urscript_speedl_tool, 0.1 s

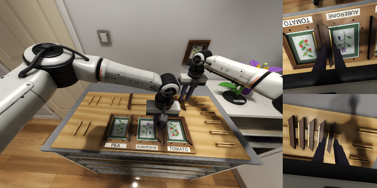R 272 428 422, 0 100 0, 100 0 -6, 25. L 84 444 240, 0 100 0, -100 0 5, 19. Base. Head 3 43. Camera 501, 0 68 73, 100 0 0

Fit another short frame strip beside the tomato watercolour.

speedl(in_tool([0.000, 0.000, 0.000, 0.00, 0.00, 0.00]), a=5) # right
rq_move(206) # right
speedl(in_tool([0.000, 0.000, 0.000, 0.00, 0.00, 0.00]), a=5) # left
rq_move(240) # left
set_base([0.000, 0.000, 0.00])
set_head([0.00, 0.00])
